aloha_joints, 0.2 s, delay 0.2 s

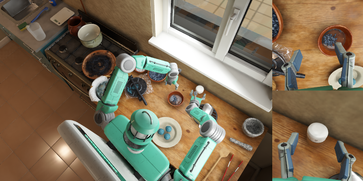R joints 108 -5 35 86 13 40 139, 675 36 72, 83 35 -44, 39 -92 0, 81. L joints 130 15 31 90 -41 -55 -127, 557 205 140, 0 0 -100, 26 -97 0, 73. Torso joints 357. Base. Camera -53 -284 1556, 25 41 -88, 72 -68 -11
[2.261, 0.254, 0.545, 1.574, -0.719, -0.952, -2.214, 0.63, 1.890, -0.093, 0.611, 1.502, 0.230, 0.702, 2.422, 0.70, 0.357, 0.000, 0.000, 0.000]

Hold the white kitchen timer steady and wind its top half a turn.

[2.258, 0.253, 0.544, 1.572, -0.720, -0.950, -2.215, 0.63, 2.039, -0.053, 0.627, 1.694, 0.277, 0.747, 2.432, 0.70, 0.358, 0.000, 0.000, 0.000]
